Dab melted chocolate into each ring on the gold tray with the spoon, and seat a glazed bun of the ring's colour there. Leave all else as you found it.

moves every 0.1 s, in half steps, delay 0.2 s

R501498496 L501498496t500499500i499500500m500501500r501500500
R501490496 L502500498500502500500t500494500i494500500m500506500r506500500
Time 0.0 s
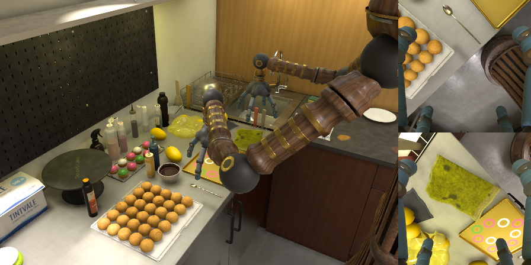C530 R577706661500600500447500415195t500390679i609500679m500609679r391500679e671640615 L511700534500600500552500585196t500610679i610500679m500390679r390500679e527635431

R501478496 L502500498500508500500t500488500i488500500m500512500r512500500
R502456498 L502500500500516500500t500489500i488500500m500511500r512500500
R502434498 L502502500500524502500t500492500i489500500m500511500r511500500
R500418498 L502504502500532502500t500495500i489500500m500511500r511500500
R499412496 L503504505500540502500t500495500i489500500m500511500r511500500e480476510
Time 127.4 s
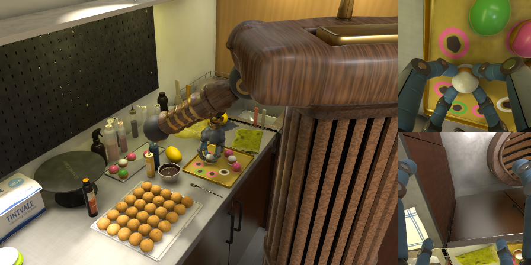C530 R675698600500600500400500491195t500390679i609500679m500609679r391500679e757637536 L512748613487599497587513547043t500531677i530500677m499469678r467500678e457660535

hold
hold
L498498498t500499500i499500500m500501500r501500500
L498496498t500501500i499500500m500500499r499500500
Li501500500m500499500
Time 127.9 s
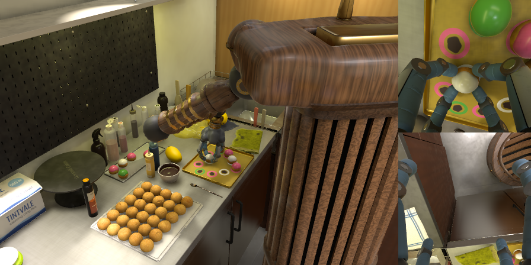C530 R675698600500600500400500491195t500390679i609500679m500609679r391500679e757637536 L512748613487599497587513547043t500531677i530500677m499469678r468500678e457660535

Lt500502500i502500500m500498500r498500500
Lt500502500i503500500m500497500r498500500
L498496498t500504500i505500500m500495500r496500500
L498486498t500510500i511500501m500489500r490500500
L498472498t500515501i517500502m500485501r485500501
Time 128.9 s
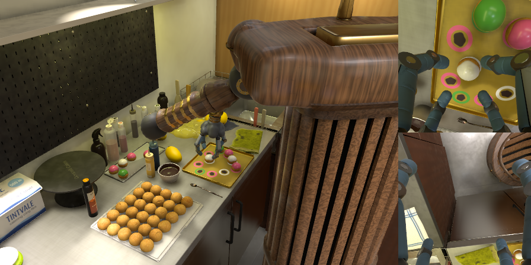C530 R675698600500600500400500491195t500390679i609500679m500609679r391500679e757637536 L510735614487599498588513545083t500551679i550500679m499449679r449500679e452653536

L394458548500536492500i501500500e463440492
L390464547500536492500e469446494
L392464548501536494500e474450497
L391468545501538494500e478454498
L386470540502540492500e482458500
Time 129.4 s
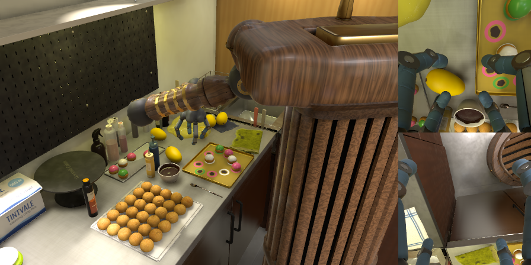C530 R675698600500600500400500491195t500390679i609500679m500609679r391500679e757637536 L482722627493600500599507515085t500552679i552500679m499448679r448500679e442637533

L384480530502542492500e485466495
L384492517502542492500e490476498
L386516497501540494500e493490486
L393536476501538494500e494506478
L406554459501536494500e498520471
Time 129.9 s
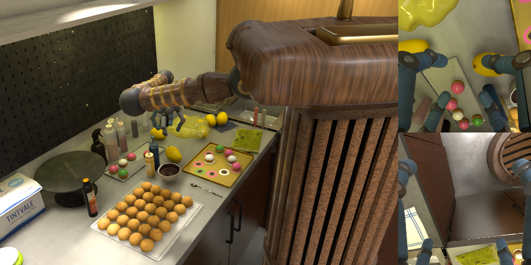C530 R675698600500600500400500491195t500390679i609500679m500609679r391500679e758637536 L451717636501600502597499476085t500552679i552500679m500448679r448500679e438629531

L422566450503534495500e500526471
L446570456502524498500
L469566473500514500500
L486548487
L497530495
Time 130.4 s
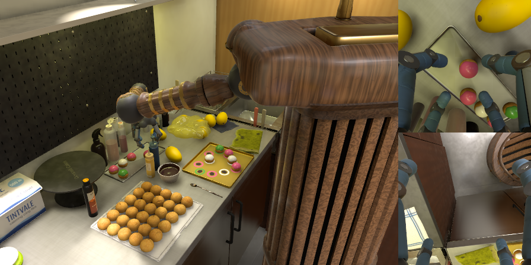C530 R675698600500600500400500491195t500390679i609500679m500609679r391500679e757637536 L429734625507600502586495449085t500552679i552500679m499448679r448500679e438636525

L502512498
hold
hold
L500498498
L500500498t500497500i497500500m501504500r503500500
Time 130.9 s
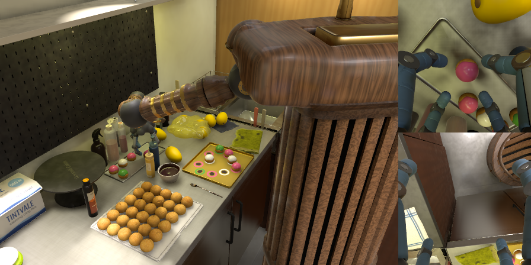C530 R675698600500600500400500491195t500390679i609500679m500609679r391500679e757637536 L428740625507600501585495448085t500552679i552500679m499448679r448500679e439638525

L503504496t500491500i491500500m501509500r509500500
L505512495t500488500i488500500m500513500r512500500
L506522493t500488500i488500500m500513500r513500500
L503530495t500488500i488500500m500513500r513500500e509512508
L501526496t500488500i488500500m500513500r513500500e508508510
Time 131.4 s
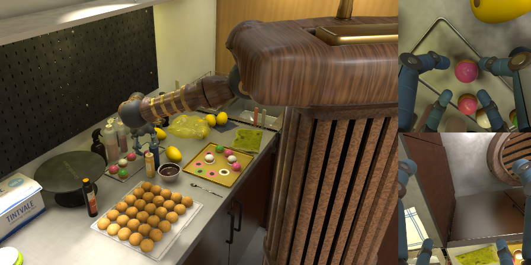C530 R675698600500600500400500491195t500390679i609500679m500609679r391500679e757637536 L428743624507600501585495448065t500542679i543500679m500458679r457500679e440640525

L500514498t500489500i487500500m500512500r512500500e506506509
L502506498t500497499i495500498m500506498r505500498
Lt500496497i495500496m500507496r506500496
Li495500496
L500500498i495500498m500506497r505500498
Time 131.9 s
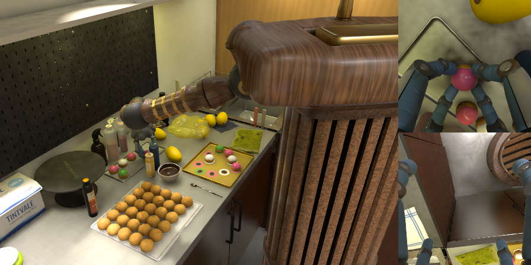C530 R675698600500600500400500491195t500390679i609500679m500609679r391500679e757637536 L429747624507600501585495448041t500530679i531500679m500470680r470500679e441641526

L500496498t500497499
L500486498
L500470498
L502442498
L509420504e483464494
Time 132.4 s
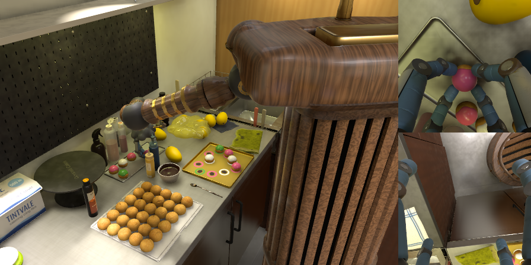C530 R675698600500600500400500491195t500390679i609500679m500609679r391500679e757637536 L429746624507600501585495448039t500529678i531500678m500471679r470501679e440640525

L531406518e484456507
L557402532e489454522
L584414539e497464534
L600434539e505478538
L615466525e509494535
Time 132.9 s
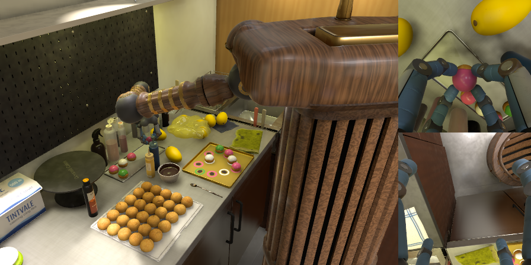C530 R675698600500600500400500491195t500390679i609500679m500609679r391500679e757637536 L437723629506600502585495448039t500529678i530500678m500471678r471501679e436629527

L624492511e514510529
L629512497500502498500e518522524
L626526491e522528525
L625534488e525534528
L623536486i497501498m501504498e529538530
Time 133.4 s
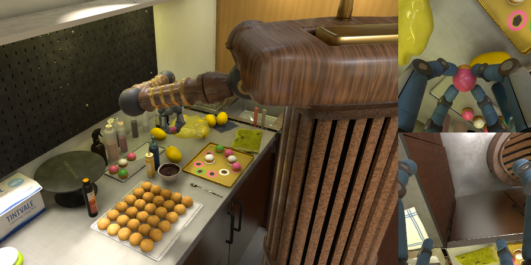C530 R675698600500600500400500491195t500390679i609500679m500609679r391500679e757637536 L471719634506600501585495447039t500529678i530500678m500471678r471501678e440632534

L624538484e532540531
L617542485e536540534
L595560486e537544530
L567576489e537548520
L534572495e531540510
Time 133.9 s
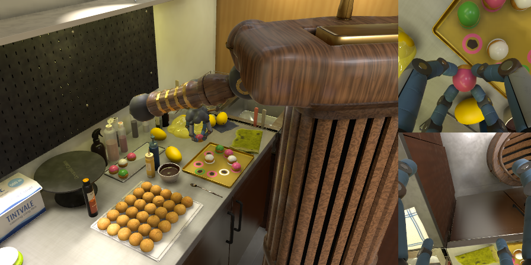C530 R675698600500600500400500491195t500390679i609500679m500609679r391500679e757637536 L504731631507600501585495447038t500529678i530501678m501471678r471500678e448643542

L509560496e522530504
L498540498t500496498i496500499m499503499e512520500
L498524498
hold
hold
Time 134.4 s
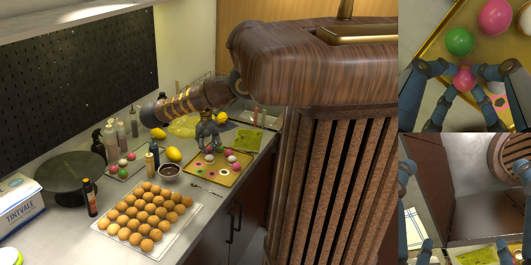C530 R675698600500600500400500491195t500390679i609500679m500609679r391500679e757637536 L511747630507600501585495447038t500529678i530501678m500471678r471500678e453650543

L498500498
hold
hold
hold
L498498498t500499499i498501499m500502499r502500499
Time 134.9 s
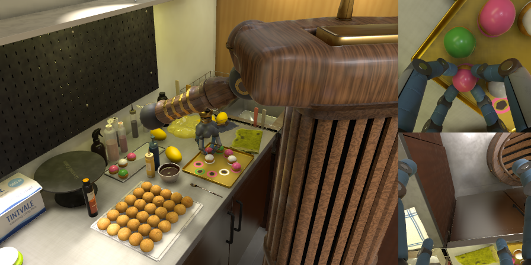C530 R675698600500600500400500491195t500390679i609500679m500609679r391500679e757637536 L511748630507600501585495447038t500528678i530500678m500471678r471500678e453651542

Lt500501500i499500500m500501500r501500500
Li501500500m500499500r499500500
L500498498t500501500i502500500m500498500r498500500
Lt500502500i503500500m500497500r497500500
L500494498t500503500i503500500m500497500r497500500
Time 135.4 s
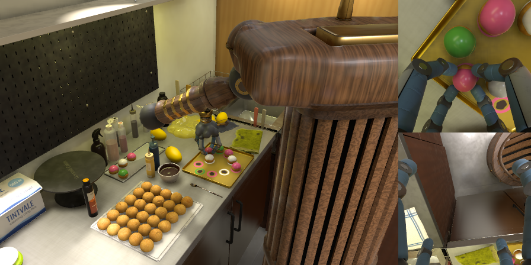C530 R675698600500600500400500491195t500390679i609500679m500609679r391500679e757637536 L511748630507600501585495447041t500530678i531500678m500470679r470500679e453651542

L498484498t500508500i508500500m500490500r491500500
L498470498t500508500m500492500
L496446499t500506500
L484426499500498500500t500503501i502500501e479464502
L451420500502490502500t500501501e468456487
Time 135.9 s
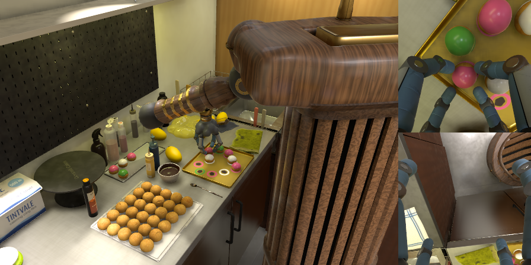C530 R675698600500600500400500491195t500390679i609500679m500609679r391500679e757637536 L511743630507600501585495447058t500539678i539500678m500461679r462500678e452648542

L416426499503480505500e463458472
L392438501503476505500e463464462
L384450499503474505500e467468461
L382454501503474505500e471470462
L379454502503474505500e475470464
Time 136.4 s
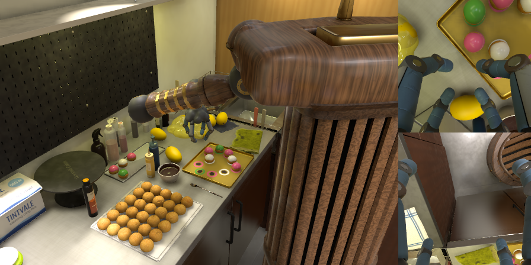C530 R675698600500600500400500491195t500390679i609500679m500609679r391500679e758637536 L491723630503600505592499461061t500540679i540500679m500460679r460500679e441637533

L382456501503474505500e478470469
L382458499505472507500e481474472
L378466496505470507500e485482473
L377474493505468507500e487482475
L376488487507468507500e489488475
